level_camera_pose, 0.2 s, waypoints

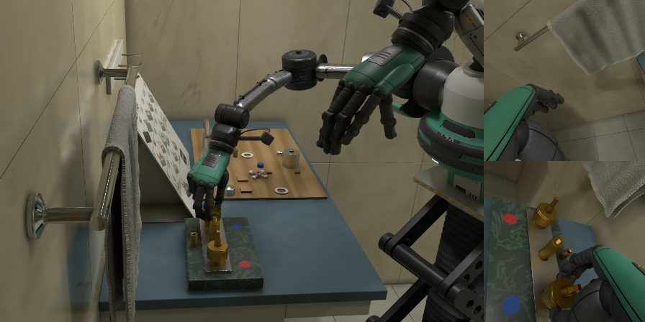R -37 597 1095, 0 100 1, -47 1 -88, 35, tips 14 21 124, 24 71 125, 7 72 125, -10 41 59, -21 40 53. L 182 267 733, 0 100 0, 89 0 45, 96, tips 15 12 123, 21 -106 124, 4 -106 125, -13 -107 122, -28 -104 102. Base. Camera 669, 2 39 92, 100 -5 0
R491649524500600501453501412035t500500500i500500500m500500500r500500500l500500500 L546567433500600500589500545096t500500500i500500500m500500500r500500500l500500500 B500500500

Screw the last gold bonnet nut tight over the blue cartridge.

R491649524500600501406501465020t504514497i499492498m500493498r500501498l500501498
